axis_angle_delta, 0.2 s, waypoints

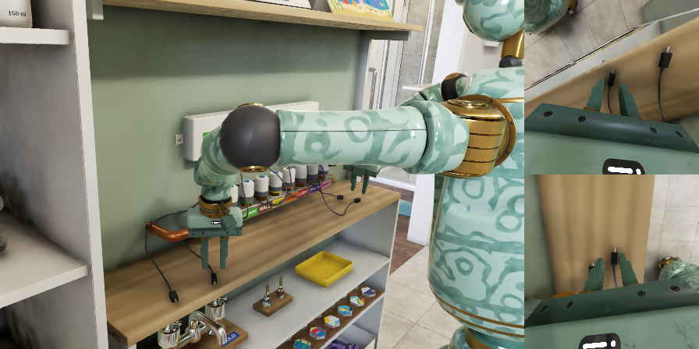R 542 -354 50, 15 -27 -95, -97 -24 -9, 27. L 505 339 48, 2 -2 -100, 62 78 0, 27. Base. Camera -116 923 515, 62 -73 -30, -75 -66 5

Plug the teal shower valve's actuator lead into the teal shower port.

right position: -0.2 0.6 -2.2; rotation: -0.98 -0.20 -0.05 7.3
left position: 0.1 -0.2 -1.9; rotation: 0.00 0.00 1.00 1.3
base: 0.0 0.0 0.0
